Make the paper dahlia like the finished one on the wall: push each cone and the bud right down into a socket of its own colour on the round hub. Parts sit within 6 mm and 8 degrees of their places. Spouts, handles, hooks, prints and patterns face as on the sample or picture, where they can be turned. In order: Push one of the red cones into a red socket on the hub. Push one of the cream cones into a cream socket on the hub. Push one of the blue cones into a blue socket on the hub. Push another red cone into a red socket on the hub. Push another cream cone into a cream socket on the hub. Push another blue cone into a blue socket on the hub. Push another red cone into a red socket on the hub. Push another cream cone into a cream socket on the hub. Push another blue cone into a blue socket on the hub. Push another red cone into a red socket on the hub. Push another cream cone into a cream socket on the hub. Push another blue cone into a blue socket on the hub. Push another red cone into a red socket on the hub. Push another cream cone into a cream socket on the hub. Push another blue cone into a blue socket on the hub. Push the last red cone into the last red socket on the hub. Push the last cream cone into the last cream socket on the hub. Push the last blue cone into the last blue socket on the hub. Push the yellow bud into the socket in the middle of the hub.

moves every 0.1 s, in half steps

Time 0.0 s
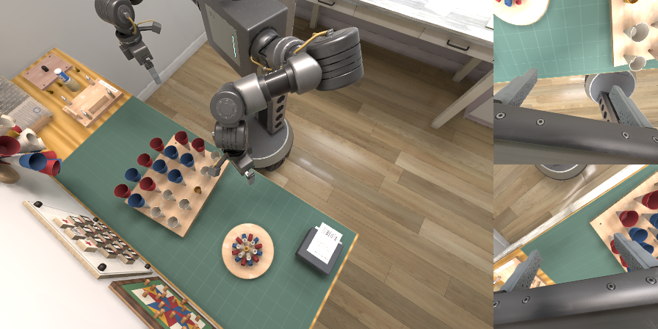C566 R404649409500600500558500419110e417567479 L482673322500600500442500581110e538589346

hold
R500494500 L500494500
R500480500e500482500 L500480500e500482500
R499464502e500464500 L500464500e500464500
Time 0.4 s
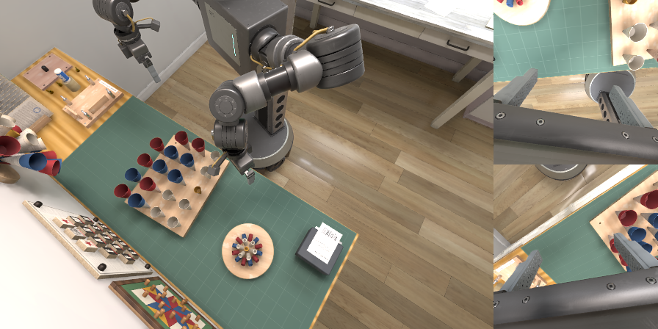C566 R404646408500600500558500419110e417566479 L482670322500600500442500581110e538587346

R499452502e502456501 L499452502e499454502
R501452503e504458502 L501450503e500456504
R499458502e500460500 L500456500e501460503
R500462500e498460499 L500462500e500460500
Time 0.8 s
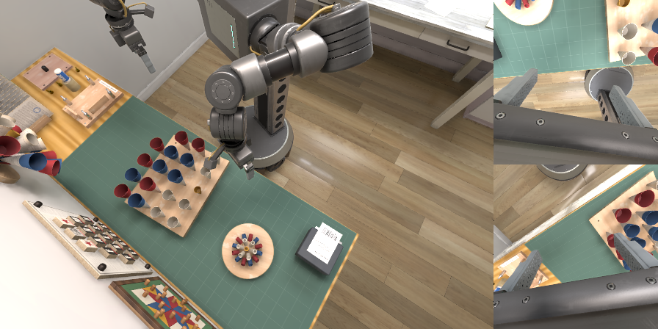C566 R404636409500600500558500419110e418557479 L482660322500600500442500581110e538578347

R501468498e496460498 L500470500e500464496
R500482500e495472496 L500482500e501476494
hold
hold
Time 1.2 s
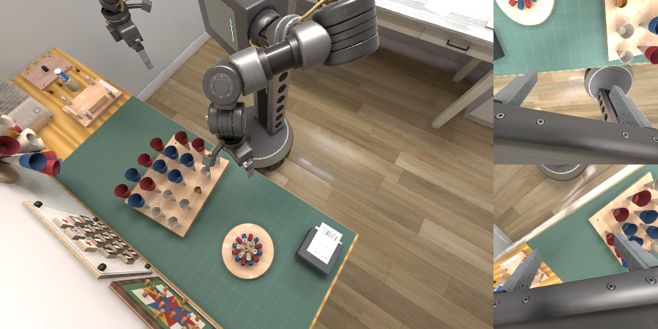C566 R404633409500600500558500419110e417551479 L482657322500600500442500581110e538572346

hold
hold
hold
B500500502
B500500507
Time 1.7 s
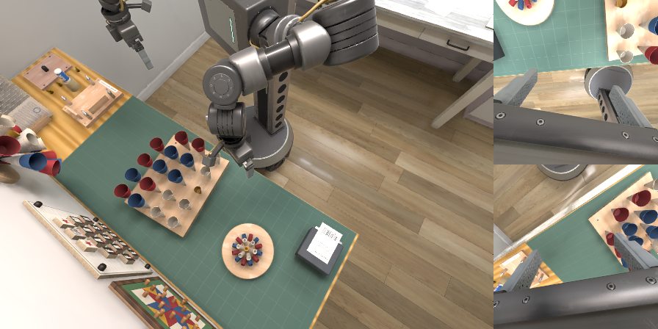C566 R404633409500600500558500419110e417551479 L482657322500600500442500581110e539573346

B500500515
B500500522
R503498499 B500500528
B500500534
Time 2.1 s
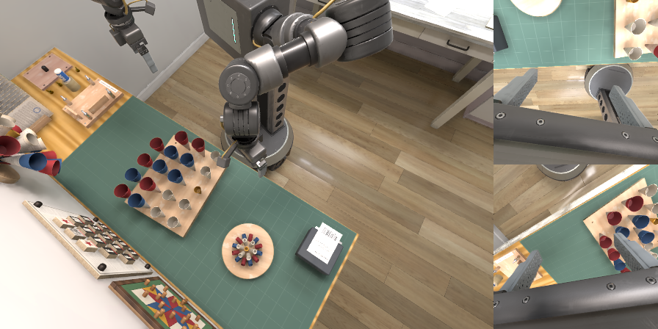C566 R409633403500600500563500423110e417551474 L492657322500600500437500577110e547572349

L502498501 B500500539
L502498501 B500500546
R502500501 B500500552
L504500502 B500500556
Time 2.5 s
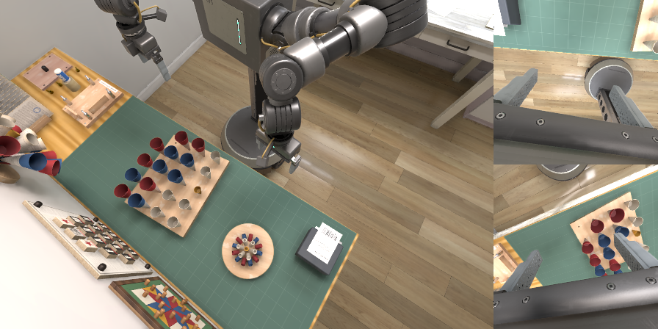C566 R420633392500600500573500432110e419551464 L514656323500600500427500568110e565572358

B500500560
B500500565
R500500500 B500500569
B500500573
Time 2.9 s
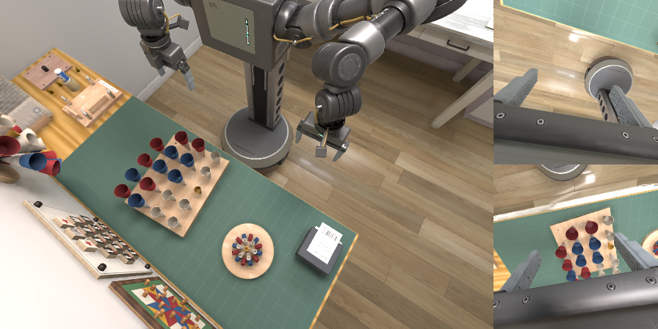C566 R439633379500600500585500448110e424551449 L545657331500600500415500552110e588573375

L502500501 B500500575
B500500579
R502498501 B500500580
B500500583
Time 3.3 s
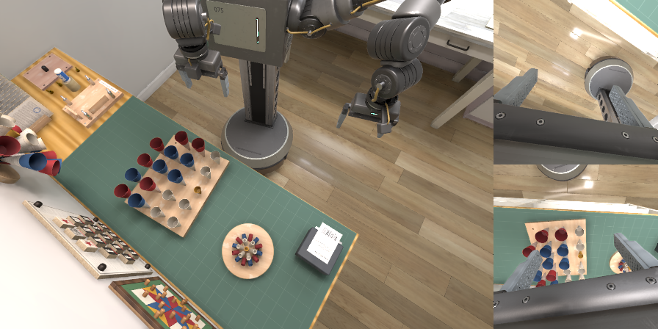C566 R465633369500600500595500470110e433551434 L579657347500600500405500530110e610573400

B500500584
B500500583
B500500584
B500500584
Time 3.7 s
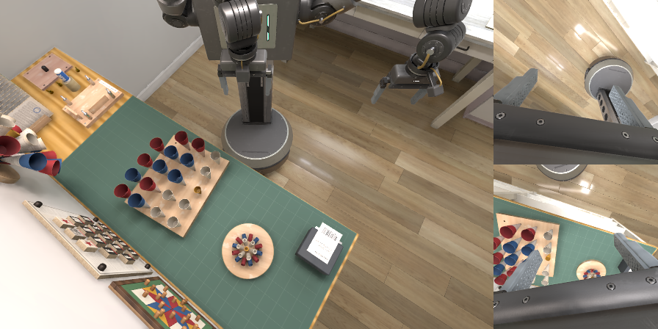C566 R494633366500600500600500495110e447551420 L610657373500600500400500505110e627573433

B500500582
B500500580
B500500577
B500500575
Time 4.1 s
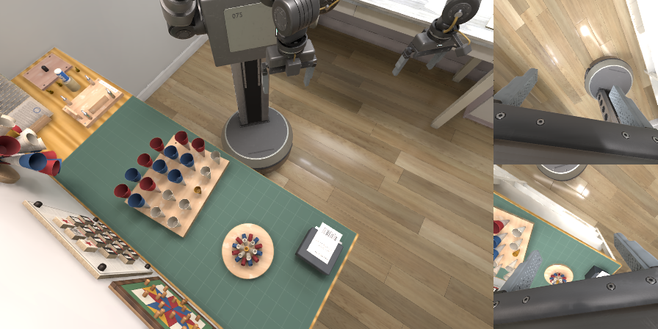C566 R522633370500600500598500520110e463551410 L633657406500600500402500480110e634573467

B500500570
B500500567
L498498499 B500500564
B500500559
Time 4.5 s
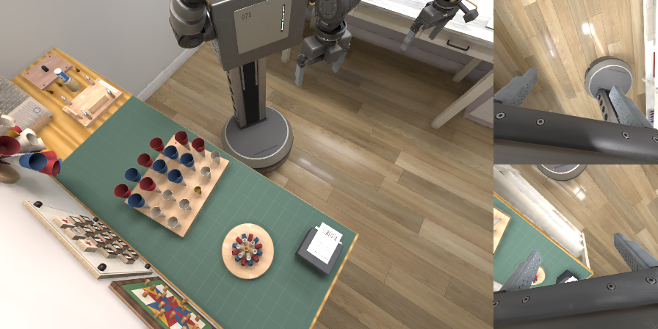C566 R545632378500600500592500540110e479551406 L645657436500600500408500460110e634573497

B500500553
R496500498 B500500547
B500500542
L497500497 B500500537
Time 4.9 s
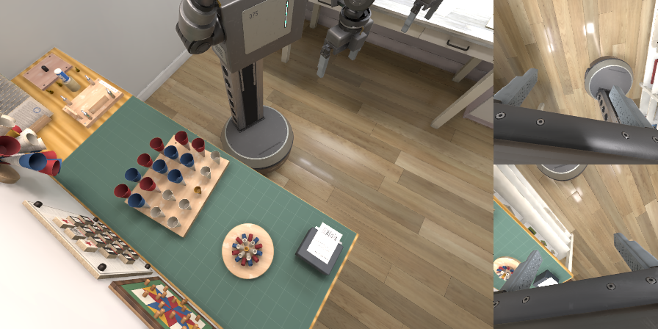C566 R559633387500600500585500553110e490551404 L650657460500600500415500447110e630573518

B500500531
B500500524
B500500517
R496500498 L500498496 B500500510
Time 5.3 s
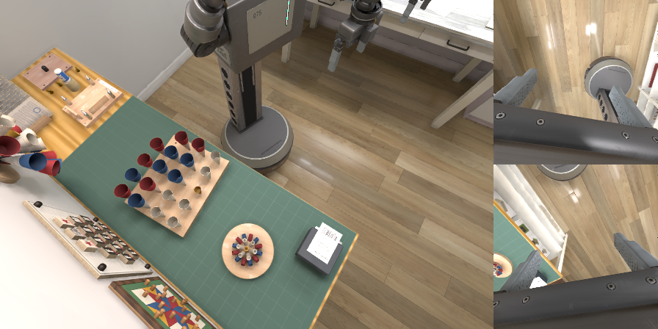C566 R566632392500600500580500560110e496551404 L651657472500600500420500441110e626573528

B501500504
B506500501
B516500500
B528500500
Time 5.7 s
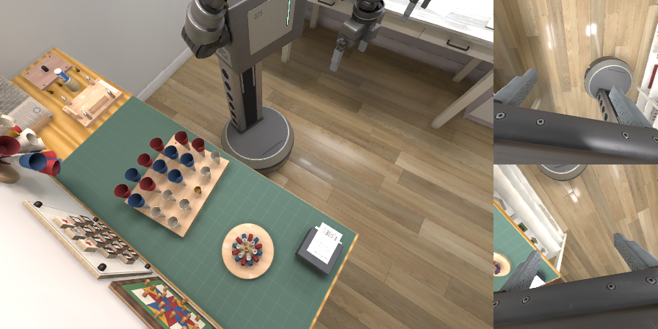C566 R568632391500600499580500560110e498551402 L652656471501600499420500440110e628572526

B538500499
B547500499
L502502496 B555500500
B560500500
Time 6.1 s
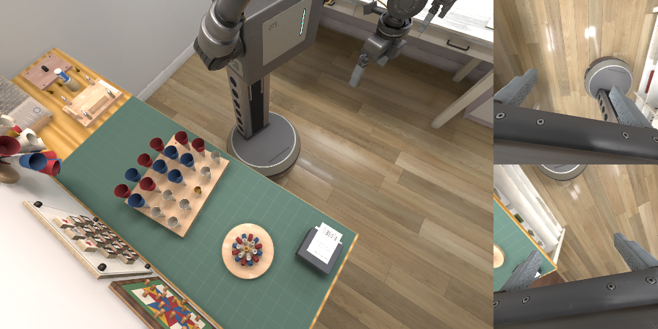C566 R580632374500600500580500560110e510551386 L665656454500600500420500440110e640572510

R501500498 B563500500
B564500500
B564500500
B560500500
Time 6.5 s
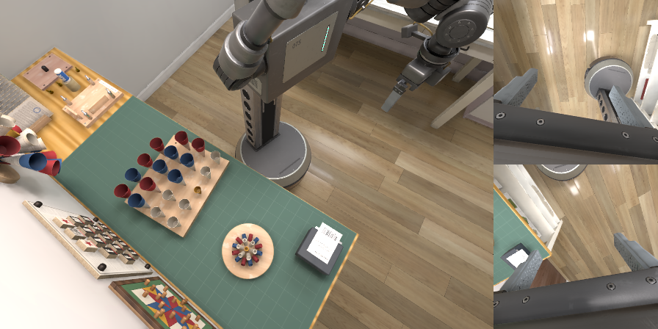C566 R598633351500600500580500560110e527551363 L682657431500600500420500440110e657572487

B555500500
B547500500
B540500501
B529500501
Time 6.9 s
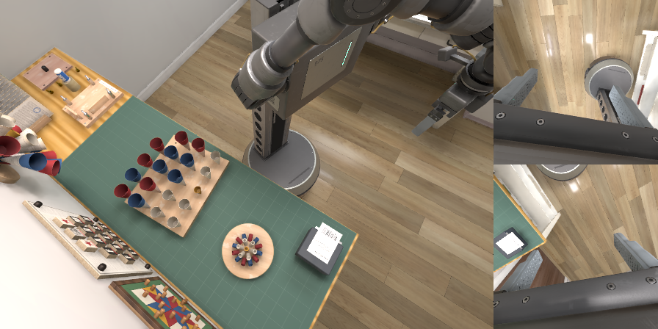C566 R611633334500600500580500560110e540551346 L696657414500600500420500440110e670572470

B517500500
B506500499
B501500495
B499500487
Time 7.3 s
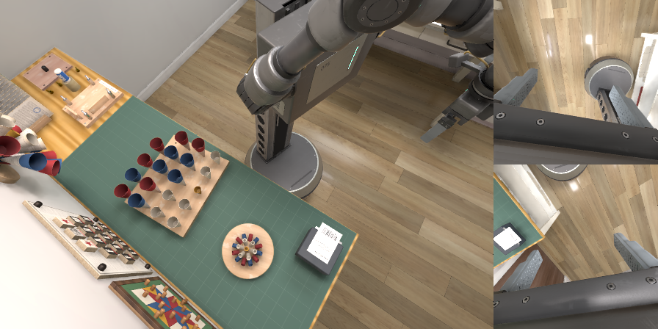C566 R613633330500600500580500560110e543551342 L698657410500600500420500440110e673572466

B499500478
R501502494 B500500469
L501500492 B501500462
R497500497 B500500455
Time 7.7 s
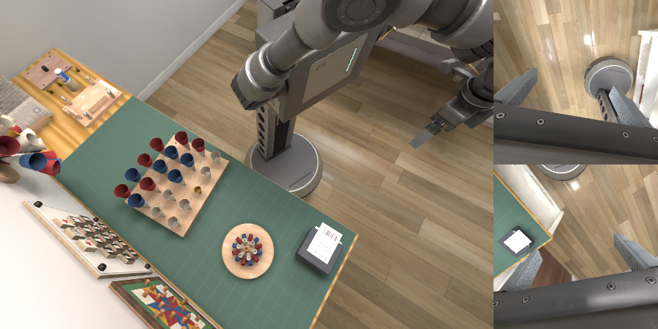C566 R605633324500600500585500552110e536551342 L697657395500600500415500448110e677572454

B500500448
B500500442
L498500499 B500500436
B500500431
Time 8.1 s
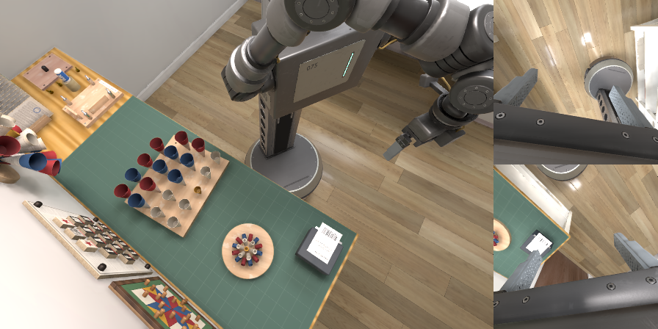C566 R587632314500600500593500537110e522551344 L690656368500600500407500464110e681572429

L499500497 B500500427
R496500498 B500500423
B500500422
L497498501 B500500420
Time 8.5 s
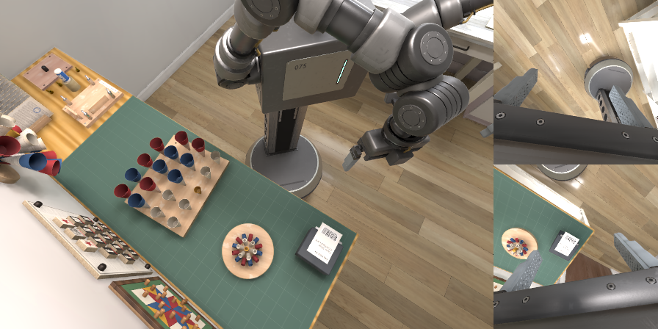C566 R561633306500600500599500514110e505551350 L674657335500600500401500486110e679572396

B500500419
B500500421
B500500422
B500500423
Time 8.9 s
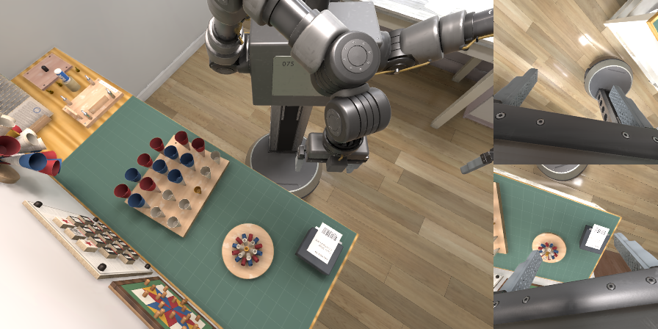C566 R533633304500600500599500489110e490551361 L650657304500600500401500511110e669572362

B500500427
B500500431
B500500435
R502500501 B500500440
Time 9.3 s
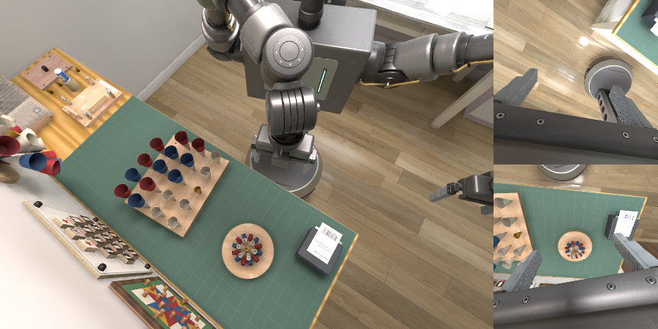C566 R508632308500600500595500468110e478551373 L622656283500600500405500532110e654572335

B500500447
L501500503 B500500454
R502498501 B500500462
L504500502 B500500469
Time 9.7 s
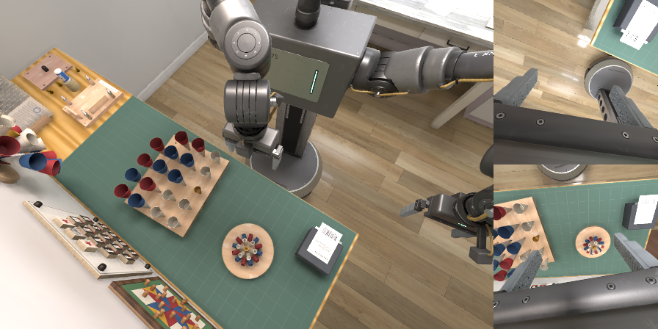C566 R493633314500600500589500455110e473551382 L602657272500600500411500546110e641572320

B500500477
B500500485
R503500499 L502500501
hold
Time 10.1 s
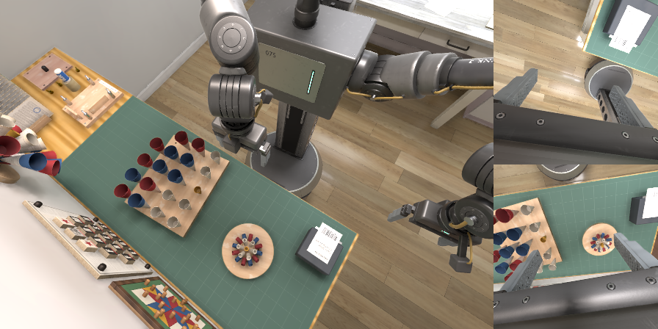C566 R488632316500600500587500450110e471551386 L595657270500600500413500550110e636572315

hold
L502498501
hold
hold
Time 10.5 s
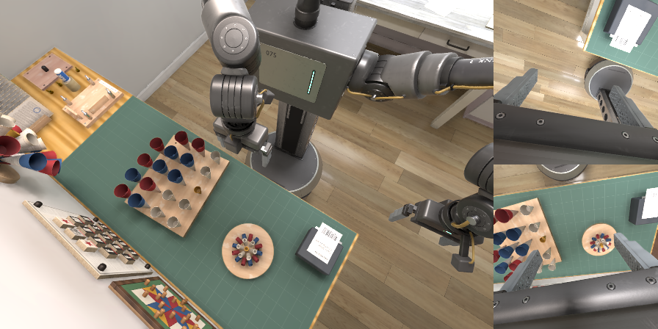C566 R489632316500600500587500450110e471551385 L595656270500600500413500550110e637572315

hold
hold
R490510498501506498460 L510506502501496507460
R476522494501514498460 L518514504501492513460
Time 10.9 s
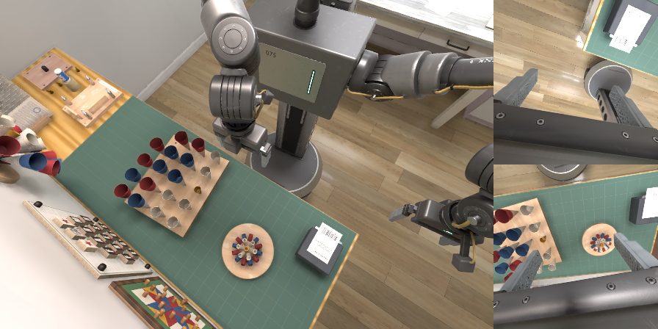C566 R488633316500600500586500449110e470551385 L596657270498600500413498549106e639574315

R460534491502522496460 L526522505502488520460
R448544488502530494460 L531528505502486525460
R434552486504538495460 L526534505504486530460
R423558486505542493460 L517538505505488533460e571578527
